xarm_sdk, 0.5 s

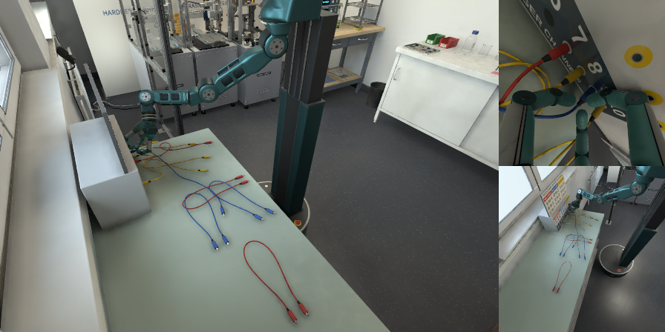R 718 -106 52, 63 2 -78, 41 -86 31, 20, tips 0 -19 136, 15 9 136, -16 9 136. Base. Camera 748 990 792, -38 -66 -64, -88 48 2
arm.set_servo_cartesian([718.0, -105.8, 51.7, 158.1, -33.1, 37.8])
arm.set_gripper_position(116)
arm.move_thumb(0.0, -19.4, 136.0)
arm.move_index(14.9, 8.6, 136.0)
arm.move_middle(-16.0, 9.2, 135.8)
base.move(0.0, 0.0, 0.0)

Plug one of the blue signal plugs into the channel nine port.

arm.set_servo_cartesian([712.6, -105.8, 50.9, 158.2, -33.0, 37.8])
arm.set_gripper_position(143)
arm.move_thumb(0.0, -20.5, 136.8)
arm.move_index(16.2, 9.8, 137.0)
arm.move_middle(-19.1, 10.9, 136.7)
